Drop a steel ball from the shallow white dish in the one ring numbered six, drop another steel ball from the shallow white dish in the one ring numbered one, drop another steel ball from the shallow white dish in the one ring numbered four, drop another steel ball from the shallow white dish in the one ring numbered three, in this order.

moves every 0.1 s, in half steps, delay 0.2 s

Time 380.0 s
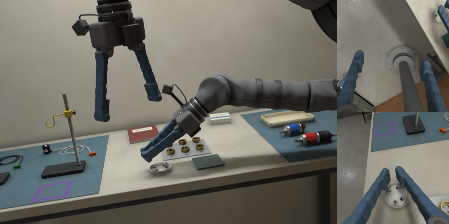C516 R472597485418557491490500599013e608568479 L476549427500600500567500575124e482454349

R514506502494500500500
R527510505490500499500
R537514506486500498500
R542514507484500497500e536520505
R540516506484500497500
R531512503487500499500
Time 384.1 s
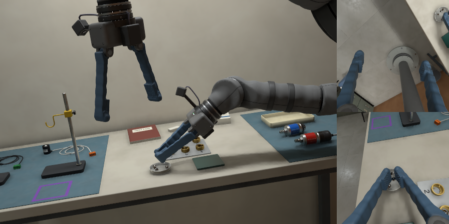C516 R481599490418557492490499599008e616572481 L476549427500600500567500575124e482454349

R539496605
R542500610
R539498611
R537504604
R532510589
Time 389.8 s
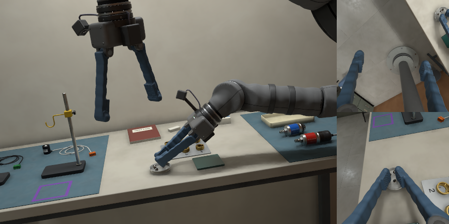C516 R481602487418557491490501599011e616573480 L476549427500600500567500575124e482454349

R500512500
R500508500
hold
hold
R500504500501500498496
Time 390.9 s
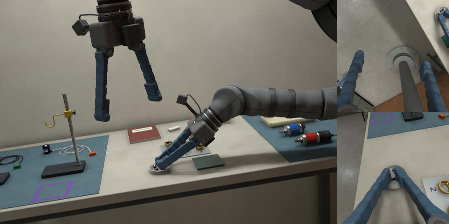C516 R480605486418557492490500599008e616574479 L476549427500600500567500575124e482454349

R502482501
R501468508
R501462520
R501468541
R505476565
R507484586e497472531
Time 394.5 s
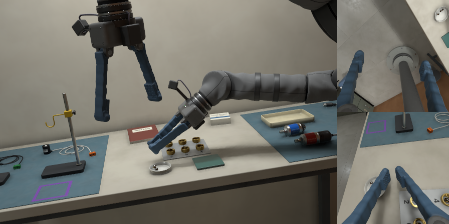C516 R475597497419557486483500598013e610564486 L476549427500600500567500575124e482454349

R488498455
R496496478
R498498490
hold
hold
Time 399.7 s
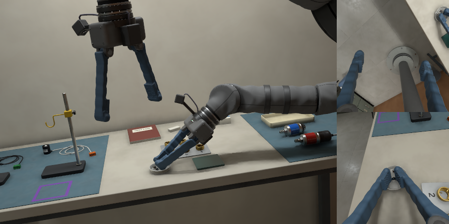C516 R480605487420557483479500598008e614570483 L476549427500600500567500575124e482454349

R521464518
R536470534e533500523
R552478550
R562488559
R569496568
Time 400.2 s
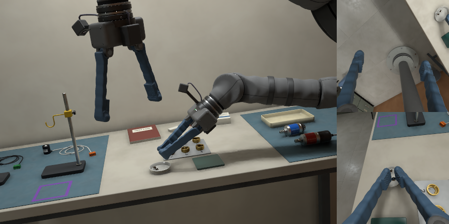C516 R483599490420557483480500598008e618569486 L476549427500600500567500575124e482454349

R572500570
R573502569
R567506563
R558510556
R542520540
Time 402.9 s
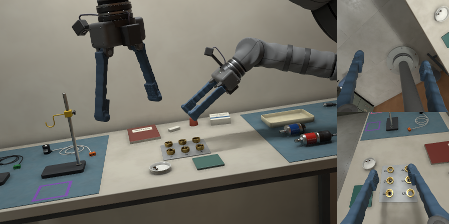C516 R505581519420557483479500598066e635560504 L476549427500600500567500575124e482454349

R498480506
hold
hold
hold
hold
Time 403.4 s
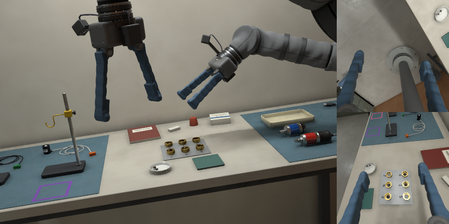C516 R504572522420557483479500598110e633555507 L476549427500600500567500575124e482454349

hold
hold
hold
hold
hold
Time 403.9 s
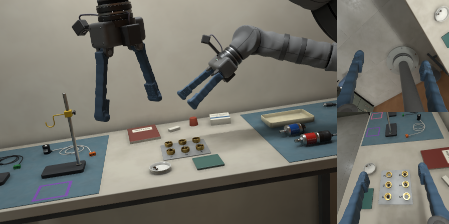C516 R504572522420557483479500598110e633555507 L476549427500600500567500575124e482454349

hold
hold
hold
hold
hold
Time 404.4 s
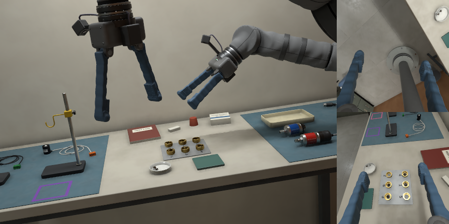C516 R504572522420557483479500598110e633555507 L476549427500600500567500575124e482454349

done
